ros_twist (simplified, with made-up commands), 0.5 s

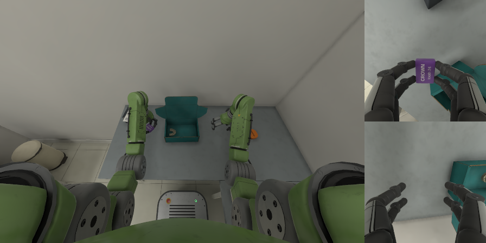R 527 -247 137, 13 14 -98, -3 99 14, 80, tips 18 -48 147, 18 48 146, -18 49 146, -18 -49 146. L 528 216 122, 0 1 -100, 78 -63 -1, 35, tips 18 26 146, 18 -26 146, -18 -26 146, -18 26 146. Base. Head 0 55. Camera 105 -1 799, 57 0 -82, 0 -100 0

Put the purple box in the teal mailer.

right_twist: {linear: {x: 0.000, y: 0.000, z: 0.000}, angular: {x: 0.00, y: 0.00, z: 0.00}}
right_gripper: {position: 0.080}
right_thumb: {thumb_x: 0.000, thumb_y: 0.000, thumb_z: 0.000}
right_index: {index_x: 0.000, index_y: 0.000, index_z: 0.000}
right_middle: {middle_x: 0.000, middle_y: 0.000, middle_z: 0.000}
right_ring: {ring_x: 0.000, ring_y: 0.000, ring_z: 0.000}
left_twist: {linear: {x: 0.031, y: -0.266, z: 0.008}, angular: {x: 0.00, y: 0.00, z: 0.94}}
left_gripper: {position: 0.021}
left_thumb: {thumb_x: 0.000, thumb_y: 0.000, thumb_z: 0.000}
left_index: {index_x: 0.000, index_y: 0.000, index_z: 0.000}
left_middle: {middle_x: 0.000, middle_y: 0.000, middle_z: 0.000}
left_ring: {ring_x: 0.000, ring_y: 0.000, ring_z: 0.000}
cmd_vel: {linear: {x: 0.000, y: 0.000}, angular: {z: 0.000}}
head: {pan: 0.00, tilt: 0.00}
